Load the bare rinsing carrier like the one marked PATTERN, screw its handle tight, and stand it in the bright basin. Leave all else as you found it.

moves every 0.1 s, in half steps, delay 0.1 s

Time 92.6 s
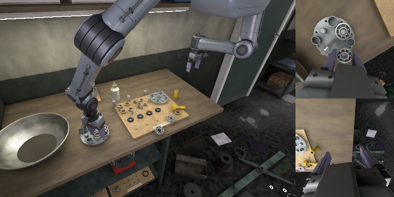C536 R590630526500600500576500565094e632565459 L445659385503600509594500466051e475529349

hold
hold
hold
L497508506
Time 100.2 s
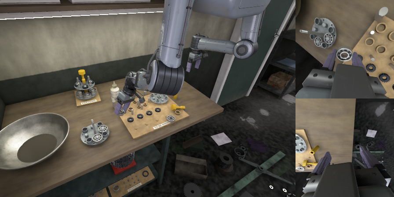C536 R590631526500600500576500565094e632565458 L466649419464592486554533577051e518556355

L410492481500466494500
L420494477503466491500
L433496475507468487500
L444498475509472484500
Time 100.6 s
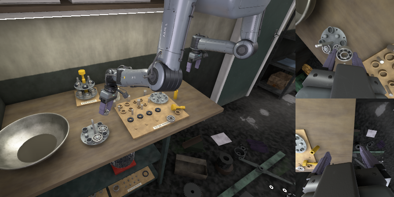C536 R590630526500600500576500565094e632565458 L446648416474594478534531589051e519562368

L454502473512474481500
L461504474514474480500
L470506477516476480500
L475510479518480478500
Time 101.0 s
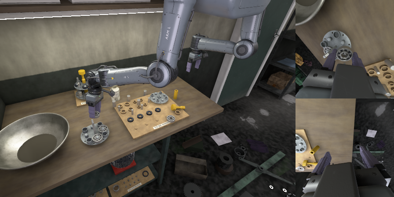C536 R590630526500600500576500565094e632565458 L435648410492598483518518597051e518566384

L481522485519482480500
L486530489516486483500
L494538495510492490500
L497540497
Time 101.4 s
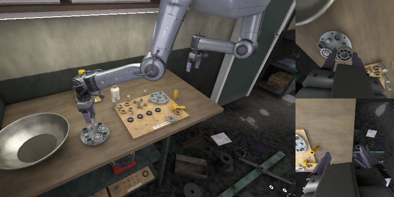C536 R590630526500600500576500565094e632565458 L431653407509600498506502600051e509565396

L500526500
hold
hold
hold
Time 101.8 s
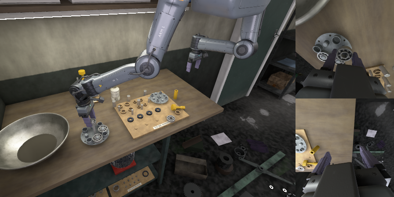C536 R590630526500600500576500565094e632565458 L431659406510599499505501600051e506564397

L503508494501500499500
L504516490
L503520491
L500520497
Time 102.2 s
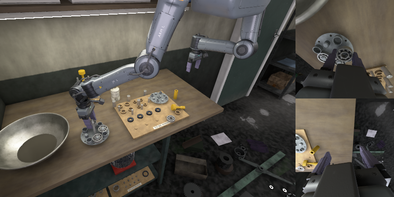C536 R590631526500600500576500565094e632565459 L431662405511599500505500600051e505564397

L497520500
L500518500
L500514500
L500512500
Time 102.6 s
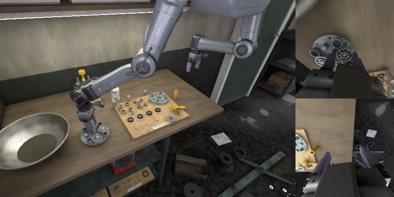C536 R590630526500600500576500565094e632565459 L431666405511599500505500600051e502563397

hold
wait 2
L500500500500500500510
L500500500500500500504
hold
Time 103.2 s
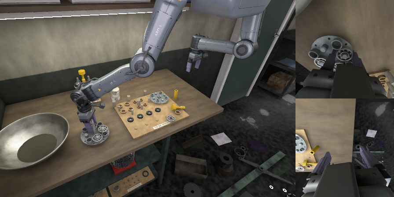C536 R590630526500600500576500565094e632565459 L431667405511599500505500600051e501563397

hold
L500488500
L500468500
L502460504
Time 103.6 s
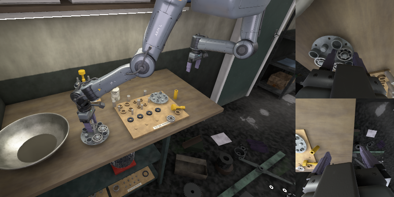C536 R590631526500600500576500565094e632565459 L431666405511599500505500600055e501563397

L507462513
L517470535501500499513
L530480564501502499500
L542486584
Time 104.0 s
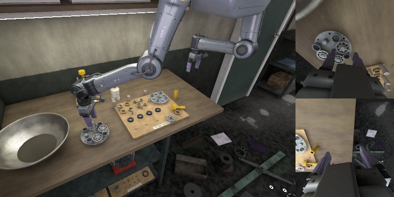C536 R590631526500600500576500565094e632565459 L433658408511599500505500600055e508565398

L552490590500502500500
L561492587
L567494583500504500500
L574494578
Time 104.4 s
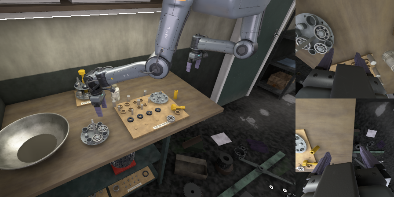C536 R590631526500600500576500565094e632565459 L444655428511599500507499600068e518567402

L581494568500502500500
L588496558500504500500
L596496547
L601498535500502500500
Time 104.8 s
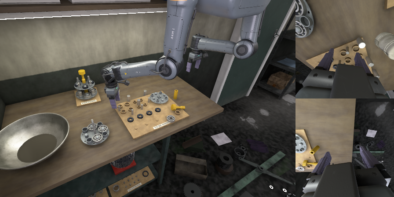C536 R590631526500600500576500565094e632565459 L462654444511599499509500600068e529567402

L604498524500504500500
L605498511
L608500500501502499500
L609500490501502499500
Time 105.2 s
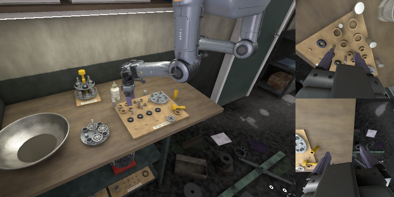C536 R590631526500600500576500565094e632565459 L485653449510599499512500599068e542566394

L606500481500504500500
L602502473
L601502466
L602502462499502499500
